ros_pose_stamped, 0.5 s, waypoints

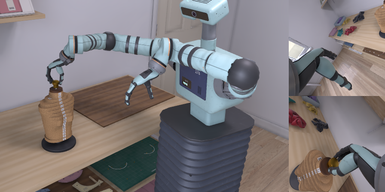R 602 -314 1079, -1 1 -100, 68 -73 -1, 29, tips 13 18 105, 18 61 106, 3 58 105. L 431 119 1155, 0 0 -100, -100 0 0, 81, tips 13 10 103, 18 -89 104, 3 -90 105. Base. Camera 984 1028 1668, -48 -77 -42, -86 51 6
right_pose: {position: {x: 0.6022, y: -0.3138, z: 1.0790}, orientation: {x: -0.930, y: -0.368, z: 0.002, w: 0.006}}
right_gripper: {position: 0.0292}
right_thumb: {thumb_x: 0.0129, thumb_y: 0.0176, thumb_z: 0.1047}
right_index: {index_x: 0.0176, index_y: 0.0605, index_z: 0.1056}
right_middle: {middle_x: 0.0030, middle_y: 0.0583, middle_z: 0.1054}
left_pose: {position: {x: 0.4314, y: 0.1192, z: 1.1554}, orientation: {x: 0.707, y: -0.707, z: 0.000, w: 0.000}}
left_gripper: {position: 0.0806}
left_thumb: {thumb_x: 0.0128, thumb_y: 0.0103, thumb_z: 0.1033}
left_index: {index_x: 0.0178, index_y: -0.0891, index_z: 0.1042}
left_middle: {middle_x: 0.0034, middle_y: -0.0896, middle_z: 0.1052}
base: {forward: 0.0000, left: 0.0000, turn_left: 0.000}

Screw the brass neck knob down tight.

right_pose: {position: {x: 0.6020, y: -0.3143, z: 1.0794}, orientation: {x: -0.623, y: -0.782, z: -0.004, w: 0.003}}
right_gripper: {position: 0.0360}
right_thumb: {thumb_x: 0.0119, thumb_y: 0.0151, thumb_z: 0.1047}
right_index: {index_x: 0.0176, index_y: 0.0635, index_z: 0.1056}
right_middle: {middle_x: 0.0030, middle_y: 0.0630, middle_z: 0.1054}
left_pose: {position: {x: 0.4311, y: 0.1186, z: 1.1556}, orientation: {x: 0.707, y: -0.707, z: 0.000, w: 0.000}}
